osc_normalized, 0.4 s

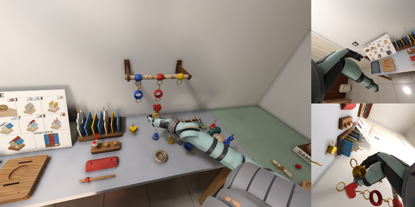R 451 -390 171, 83 -42 -36, 51 84 20, 34, tips 13 15 104, 18 62 105, 3 62 105. L 391 200 635, 0 0 -100, -100 0 0, 81, tips 13 10 103, 18 -89 104, 3 -89 105. Base. Head -41 31. Camera 118 -60 600, 58 -57 -58, -66 -75 7

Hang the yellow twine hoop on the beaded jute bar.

[-0.176, -0.454, 0.343, -0.472, -0.519, -0.044, 0.16, -0.007, -0.018, 0.001, 0.000, 0.010, 0.002, 0.000, 0.000, 0.000, 0.000, 0.000, 0.000, 0.000, 0.000, 0.000, -1.00, 0.000, 0.000, 0.000, 0.000, 0.000, 0.000, 0.000, 0.000, 0.000, 0.000, 0.000, 0.000, 0.000, 0.000]
